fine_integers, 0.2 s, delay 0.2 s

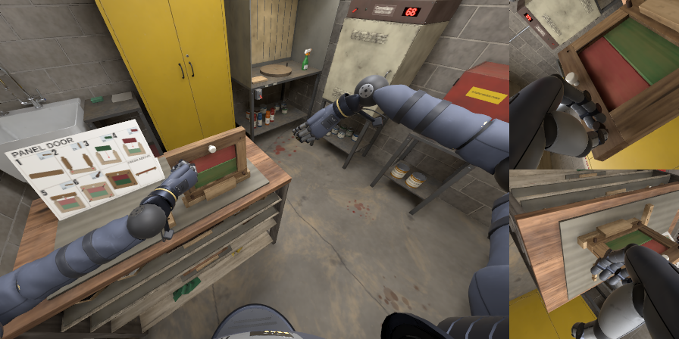R 656 -250 326, 84 17 -51, -49 63 -60, 69, tips 15 5 125, 21 89 125, 4 88 125, -13 89 122, -27 91 109. L 543 206 271, 88 45 -15, -44 89 9, 6, tips 15 -36 125, 23 -56 125, 6 -57 126, -10 -43 56, -22 -42 51. Base. Head -5 46. Camera 130 -7 671, 69 -6 -72, -9 -100 0
65613,-24954,32640,-9877,18808,-3440,6853,1475,500,12460,2100,8868,12540,397,8839,12511,-1274,8882,12168,-2729,9120,10851,54349,20582,27059,-3332,17070,4143,596,1538,-3588,12484,2342,-5640,12542,639,-5727,12557,-999,-4304,5633,-2185,-4175,5101,0,0,0,-861,8020

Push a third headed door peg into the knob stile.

65615,-24952,32640,-9877,18808,-3440,6810,1481,454,12461,2104,8853,12541,399,8818,12522,-1281,8931,12169,-2742,9191,10815,55995,21537,27134,-3323,17073,4138,0,1492,-4387,12265,2270,-5329,12440,585,-5135,12264,-1009,-4323,5628,-2131,-4107,5108,-2,1,2,-847,8027
